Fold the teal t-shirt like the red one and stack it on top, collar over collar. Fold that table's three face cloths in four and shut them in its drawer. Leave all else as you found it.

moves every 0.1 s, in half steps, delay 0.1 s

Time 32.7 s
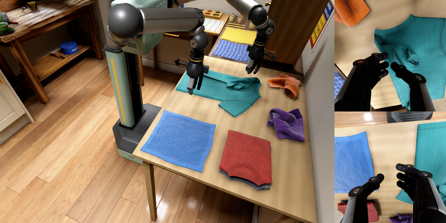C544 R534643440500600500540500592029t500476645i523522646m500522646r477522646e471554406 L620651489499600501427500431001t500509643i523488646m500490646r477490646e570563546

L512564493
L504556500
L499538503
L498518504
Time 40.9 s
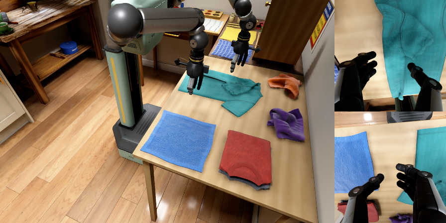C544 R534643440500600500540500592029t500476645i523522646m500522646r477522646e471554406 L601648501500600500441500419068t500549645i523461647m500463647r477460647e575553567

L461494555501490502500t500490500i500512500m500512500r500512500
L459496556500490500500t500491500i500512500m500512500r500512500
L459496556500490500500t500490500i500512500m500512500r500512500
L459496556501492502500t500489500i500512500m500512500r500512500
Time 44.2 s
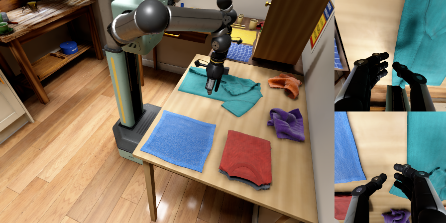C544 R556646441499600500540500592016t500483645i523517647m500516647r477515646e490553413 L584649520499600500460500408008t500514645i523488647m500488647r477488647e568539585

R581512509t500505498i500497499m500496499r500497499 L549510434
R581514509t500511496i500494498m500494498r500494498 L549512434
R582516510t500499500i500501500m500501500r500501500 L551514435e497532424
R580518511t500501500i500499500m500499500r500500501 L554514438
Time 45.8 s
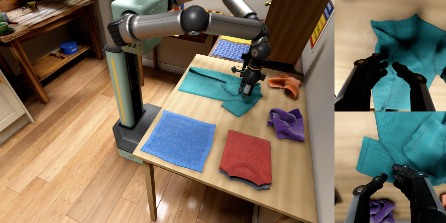C544 R601657447499600501540500592012t500485645i523514646m500514647r477514647e527567445 L614657485499600501460500409008t500514645i523488647m500488647r477488647e567560544

R496500500
R496504500
R497508502
R497508502
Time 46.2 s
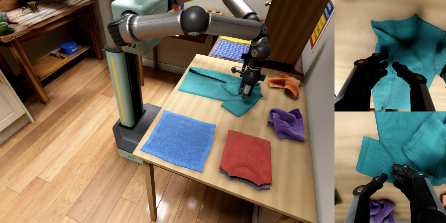C544 R600658447499600501540500592012t500485645i523514646m500514647r477514647e527567444 L614657485499600501460500409008t500514645i523488647m500488647r477488647e567559544

R497506502
R497502502
hold
hold
R498500501
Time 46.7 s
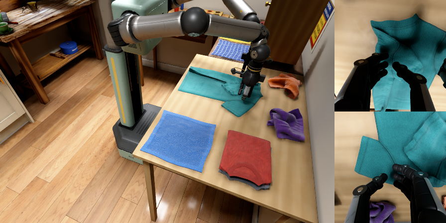C544 R600659447499600501540500592012t500485645i523514646m500514647r477514647e527568444 L614657485499600501460500409008t500514645i523488647m500488647r477488647e567560544

R498502501
R497504502 L499500503
R497502502 L498502501
R498502501
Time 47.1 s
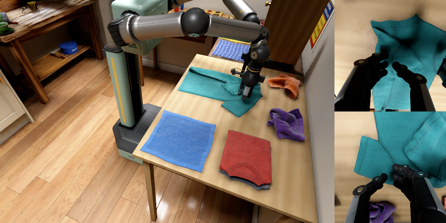C544 R600660447499600501540500592012t500485645i523514646m500514647r477514647e528569444 L614657485499600501460500409008t500514645i523488647m500488647r477488647e567560544

R498502501 L497500502
R497502502
R497502502
R497502502
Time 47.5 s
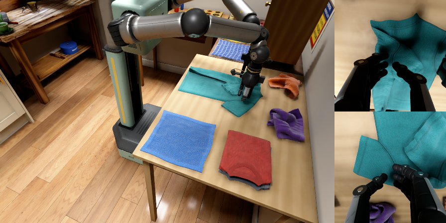C544 R600661447499600501540500592012t500485645i523514646m500514647r477514647e528569444 L614657485499600501460500409008t500514645i523488647m500488647r477488647e567560544

R498502501 L499498503
R498502501 L503500508
R497502502 L505500516
R497502502 L504502518
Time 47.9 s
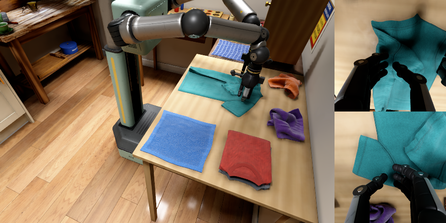C544 R601662447499600501540500592012t500485645i523514646m500514647r477514647e528570444 L614658486499600501460500409008t500514645i523488647m500488647r477488647e567560544

R497502502 L506500517
R498504501 L505500516
L505500516
R497502502 L506502517
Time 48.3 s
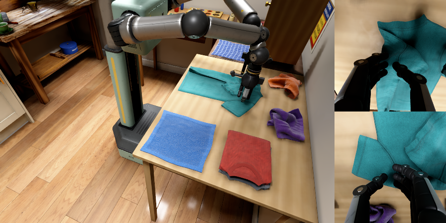C544 R601663447499600501540500592012t500485645i523514646m500514647r477514647e528570444 L616658489499600501460500409008t500514645i523488647m500488647r477488647e569559547

L506502517
L503502517
L505500516
L506500517
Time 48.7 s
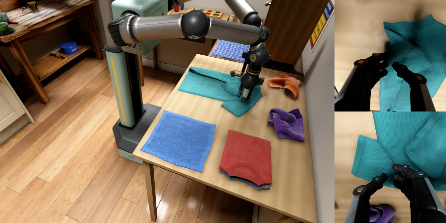C544 R600663447499600501540500592012t500485645i523514646m500514647r477514647e528570443 L617659492499600501460500409008t500514645i523488647m500488647r477488647e570559549

L505502516
L505502516
L505502516
L505500516
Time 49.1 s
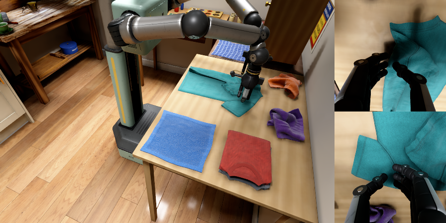C544 R600663447499600501540500592012t500485645i523514646m500514647r477514647e528570443 L619659495499600501460500409008t500514645i523488647m500488647r477488647e571559551

L506500517
L506500517
L503502517
L503502517
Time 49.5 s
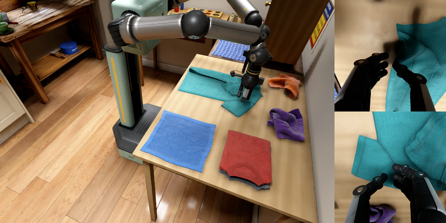C544 R600663447499600501540500592012t500485645i523514646m500514647r477514647e528570443 L621660499499600501460500409008t500514645i523488647m500488647r477488647e572558554

L505500516
hold
L499498503
hold
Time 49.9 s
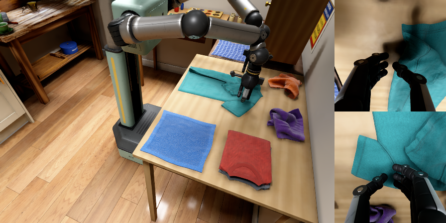C544 R600663447499600501540500592012t500485645i523514646m500514647r477514647e528570443 L622660501499600501460500409008t500514645i523488647m500488647r477488647e573558556

hold
R501502502502500499500 L496498490497500499500
R504504500505500497500 L493498478494500501500
R508508497507500496500 L493496466492500503500e507528489
R510510496508500495500 L492496458490500504500e510538486
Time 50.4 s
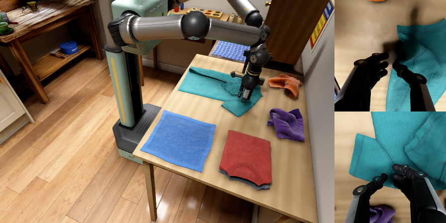C544 R602664447500600503540497592012t500485645i523514646m500514647r477514647e528571443 L621660498498600498460497409008t500514645i523488647m500488647r477488647e573559555

R511510498510500494500 L491496456489500505500e508536483
R511510498510502494500 L490496454489500505500e506534487
R509512499515502493500 L490496454484500505500e509534492
R509514499516500492500 L492500458483498506500
